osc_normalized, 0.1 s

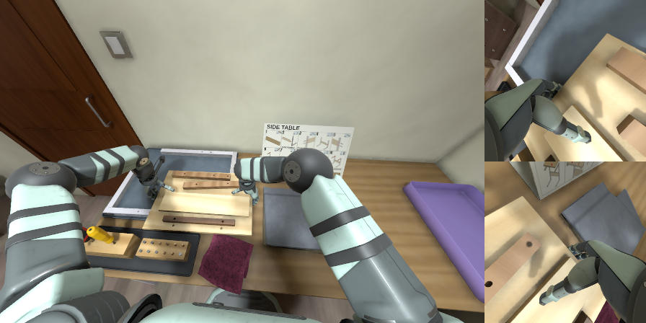R 508 41 66, 0 52 -85, 3 -85 -52, 81, tips 13 -10 103, 18 95 102, 3 96 103, -11 95 100. L 493 404 64, 3 -51 -86, 3 -86 51, 81, tips 13 10 103, 18 -95 102, 4 -96 104, -10 -94 101. Base. Head 6 48. Camera 134 11 719, 67 6 -74, 10 -100 0

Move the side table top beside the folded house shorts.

[0.002, 0.010, -0.001, 0.000, 0.000, 0.000, -0.97, 0.000, 0.000, 0.000, 0.000, -0.016, 0.002, 0.000, 0.000, 0.000, 0.000, 0.000, 0.000, 0.000, -0.003, -0.005, 0.000, 0.000, 0.000, -0.96, 0.000, 0.000, 0.000, 0.000, 0.000, 0.000, -0.006, 0.005, 0.004, 0.000, 0.000, 0.000, 0.000, 0.000, 0.000, 0.000, 0.000]
